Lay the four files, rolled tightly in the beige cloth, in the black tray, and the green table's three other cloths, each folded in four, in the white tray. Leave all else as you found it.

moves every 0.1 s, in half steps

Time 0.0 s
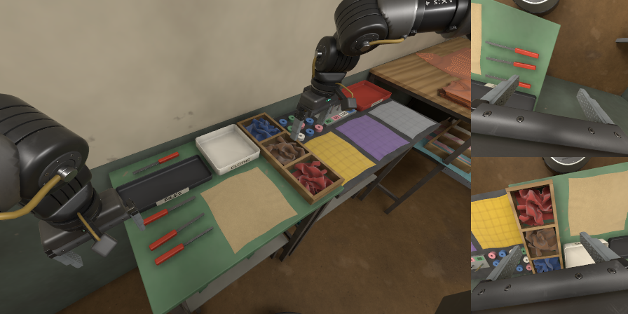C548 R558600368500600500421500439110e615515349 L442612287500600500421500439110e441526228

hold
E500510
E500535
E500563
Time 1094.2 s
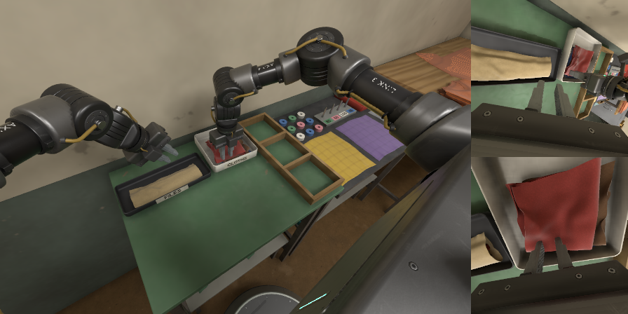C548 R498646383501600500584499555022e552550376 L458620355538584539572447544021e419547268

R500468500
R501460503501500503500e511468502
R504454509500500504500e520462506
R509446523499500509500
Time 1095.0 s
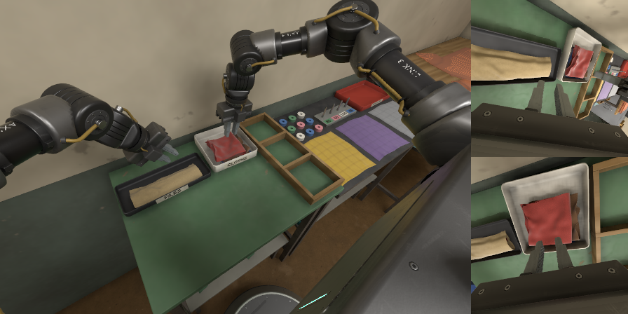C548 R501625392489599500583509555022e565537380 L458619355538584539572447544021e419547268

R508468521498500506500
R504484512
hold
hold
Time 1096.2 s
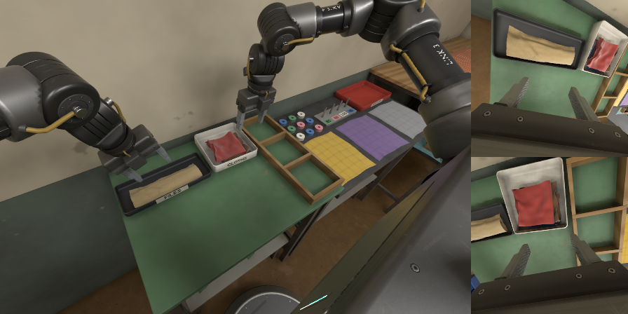C548 R518610385491600503581506558077e582526382 L451610333519595525579470554077e417532260

R558478468502498494508e546472499 L476480411481496519508
R559482467500498496500 L475484406481496519500
R560484465502496497507 L477484402483496520508
R558486468503496495500e540474493 L479486403483496520500
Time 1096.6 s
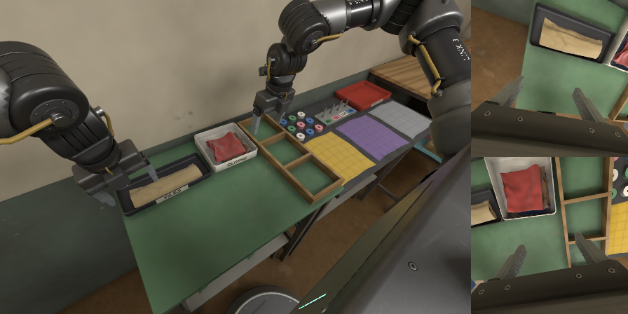C548 R530606378493600505580503560092e592521382 L445606314505599514580488559093e416524251

R552488474503498495508e532464487 L482486413485496516507e505460465
R539490480e524474489 L484492435488498511500e506466475
R526494486499498497500e518488495 L489494455492498509500
R512498493 L495498478
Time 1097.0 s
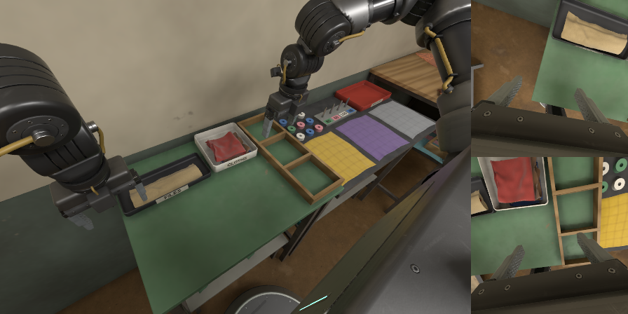C548 R538604374495600506580500561100e598516380 L443604301496600507579499561100e417518245

L497500493497500501500
R500500500
hold
hold
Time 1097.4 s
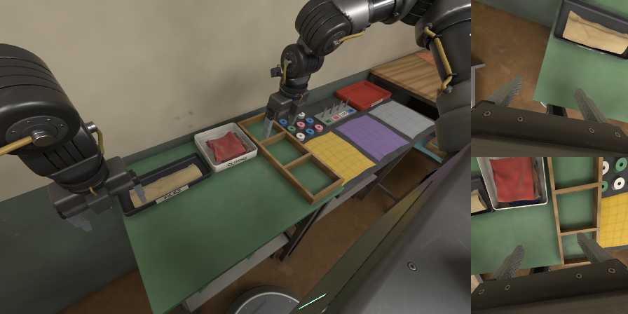C548 R538604374496600506579500561100e598516380 L442604301496600506580499560100e417517245

hold
hold
hold
hold
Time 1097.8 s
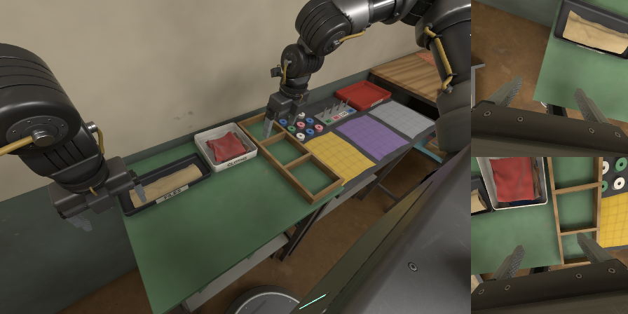C548 R538604374496600506579500561100e598516380 L442604301496600506580499560100e417517245

hold
hold
hold
hold
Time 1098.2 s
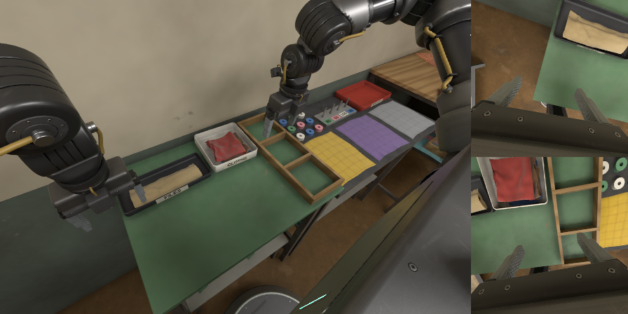C548 R538604374496600506579500561100e598516380 L442604301496600506580499560100e417518245

done
